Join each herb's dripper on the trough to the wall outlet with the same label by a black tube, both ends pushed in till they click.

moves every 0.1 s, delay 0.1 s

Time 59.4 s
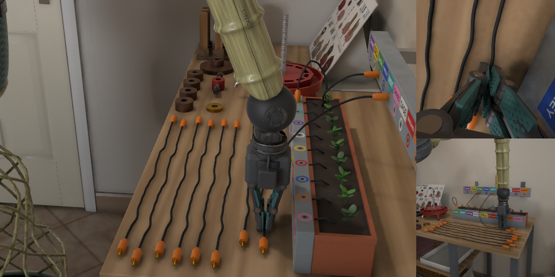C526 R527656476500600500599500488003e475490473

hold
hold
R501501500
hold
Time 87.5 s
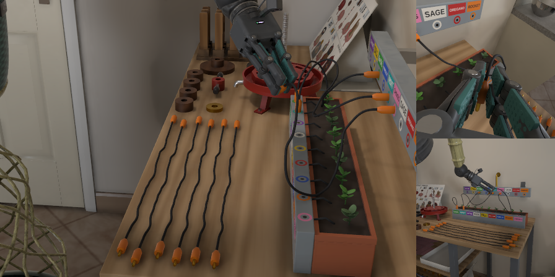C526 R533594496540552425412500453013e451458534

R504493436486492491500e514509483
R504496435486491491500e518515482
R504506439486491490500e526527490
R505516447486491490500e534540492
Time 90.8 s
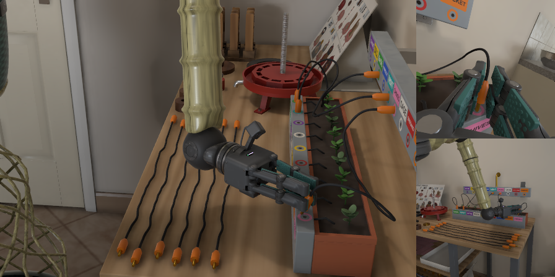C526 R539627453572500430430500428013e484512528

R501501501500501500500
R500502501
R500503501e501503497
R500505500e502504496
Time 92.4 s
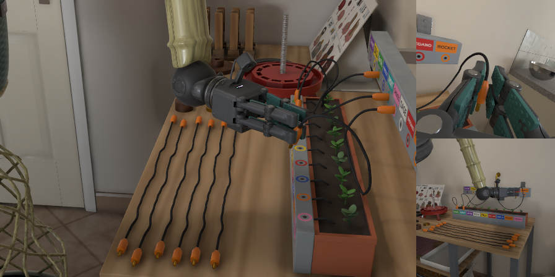C526 R532595459569505428428499431013e470482532

R496496561516510513500e466459511
R498504564517510514500e472467503
R499508565518510514500e479473495
R500507565519510513500e487479485
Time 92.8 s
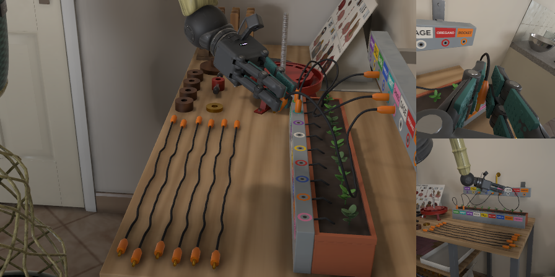C526 R530594485554534423419499442013e455464537

R499507565520510512500e494484475
R499507566521510512500e501491469
R499508566521510511500e507497467
R499508567521510510500e513504467
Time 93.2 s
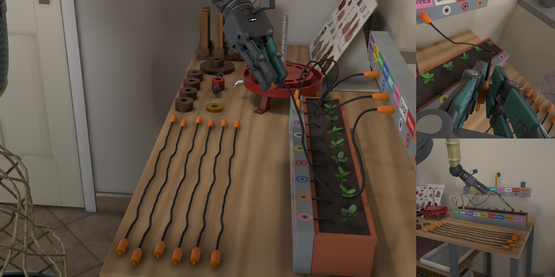C526 R530596513535563431411499454013e452457529

R498510567522510509500e517511470
R498513567522510509500e519516474
R499518565522510508500e522522479
R499523563522510507500e524527484
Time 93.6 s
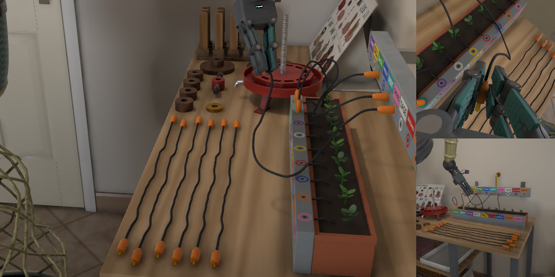C526 R529601541517585450405500468013e458461517

R498529561521509505500e525531488
R498533560520509504500
R498536558520509504500
R499539555520509503500
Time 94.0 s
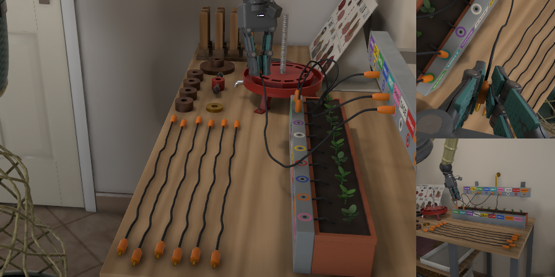C526 R528613567505597475402500481013e468473513

R499545548518508502500
R499551540515506502500e523544502
R499558525510504501500e521545506
R500563511e518545511
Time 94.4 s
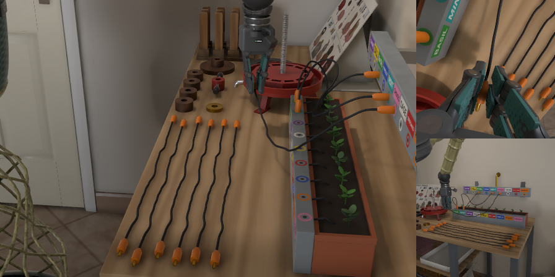C526 R528632586500600498400499491013e477490515

R500556503
R499544501501500500511
R499525500
hold
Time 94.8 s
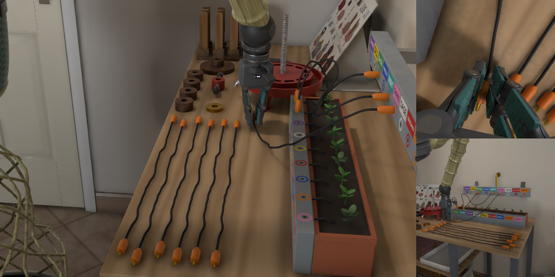C526 R528653587499600500400499492019e483506519

hold
hold
hold
hold
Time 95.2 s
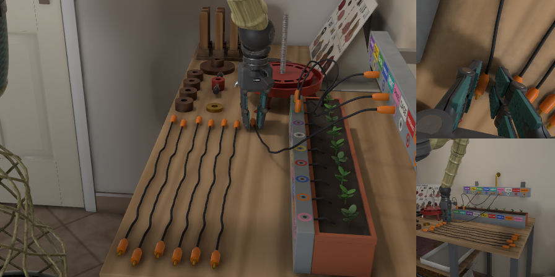C526 R528654587500600500400500492024e484507520

hold
hold
R499500500
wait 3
R502502496500503499500
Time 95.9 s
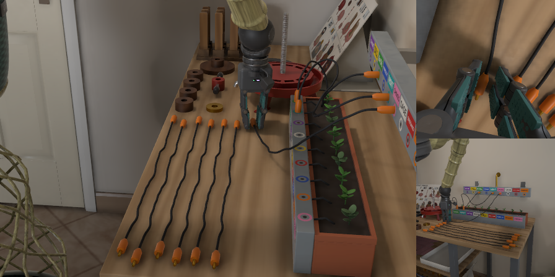C526 R528654587500600500400500492024e484507520

R503504492500506499500
R502504493
R501503497
R500502500
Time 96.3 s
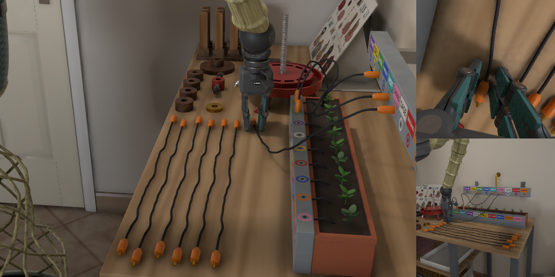C526 R528655585500600500400500497024e484507520

hold
R500502500499500500476
hold
R500502500500500500500
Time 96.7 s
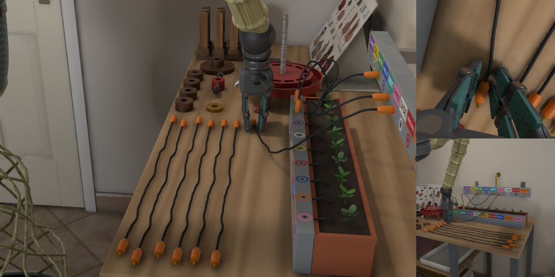C526 R528655585500600500400500497024e484507520

hold
hold
hold
hold
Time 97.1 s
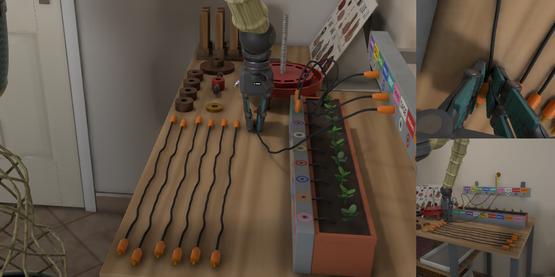C526 R529656585500600500400500498013e484507519

hold
hold
hold
R500473500496500500500
R500445499492500500500e485460506
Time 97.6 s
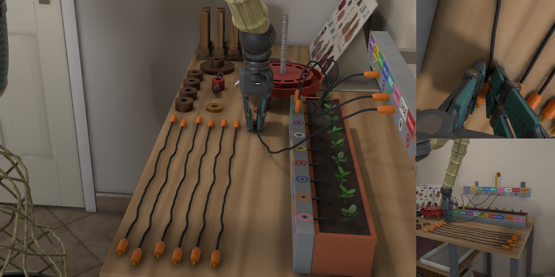C526 R528655585500600500400500498013e484507519

R500429500489500500500e480453507
R498431498489500500500e479457508
R500434492488499500500e478459507
R502437484487497500500e478461505
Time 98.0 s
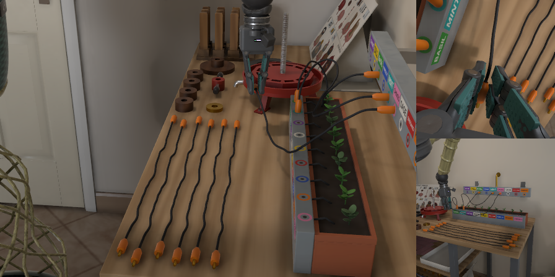C526 R528626584501599485400501498013e476489522

R502443470484495500500e478464503
R502452457482494499500e479467502
R502466445482492499500e481472500
R503477438482491498500e483477500
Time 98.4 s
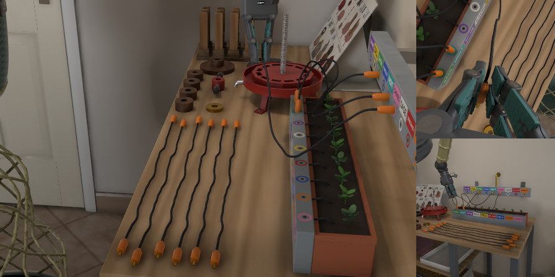C526 R529604569504593464401501490013e467473523

R504486434482491497500e485481500
R504490433482491497500e487484502
R504492434482490496500e487485505
R504492434483490496500e487486507
